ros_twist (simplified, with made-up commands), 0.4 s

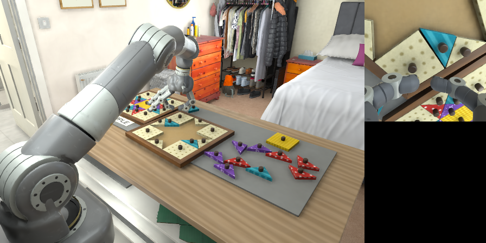R 734 264 70, -4 19 -98, -76 63 15, 15, tips 0 -21 158, 30 118 162, 0 18 160, -30 119 162. Base. Camera -46 -461 533, 67 59 -44, 66 -75 -1

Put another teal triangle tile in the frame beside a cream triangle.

twist: {linear: {x: 0.247, y: 0.035, z: 0.000}, angular: {x: 0.44, y: -0.49, z: -0.68}}
gripper: {position: 0.016}
thumb: {thumb_x: 0.000, thumb_y: 0.000, thumb_z: 0.000}
index: {index_x: 0.000, index_y: 0.006, index_z: -0.004}
middle: {middle_x: 0.000, middle_y: 0.000, middle_z: 0.000}
ring: {ring_x: 0.000, ring_y: 0.007, ring_z: -0.008}
cmd_vel: {linear: {x: 0.000, y: 0.000}, angular: {z: 0.000}}
